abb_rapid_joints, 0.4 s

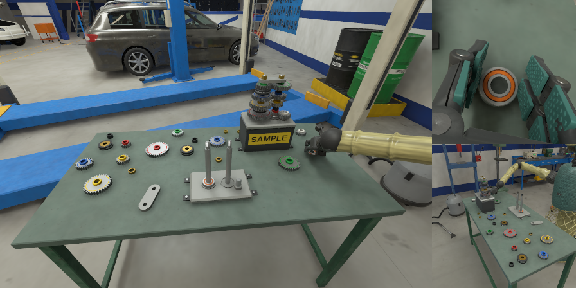R joints 138 74 25 109 -136 -49 -99, 772 -620 36, 67 -32 -67, -44 -90 -1, 46. Torso joints 497. Base. Head -11 35. Camera 136 -18 582, 80 -16 -58, -20 -98 0
MoveAbsJ [137.6,74.1,25.4,109.0,-135.6,-48.9,-98.8], vmax, fine, tool0;
g_MoveTo 46.0;
Set_torso [496.5];
Set_base [0.0,0.0,0.0];
Set_head [-11.3,35.2];

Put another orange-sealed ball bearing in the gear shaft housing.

MoveAbsJ [138.8,74.1,25.3,109.2,-134.6,-49.5,-99.8], vmax, fine, tool0;
g_MoveTo 35.5;
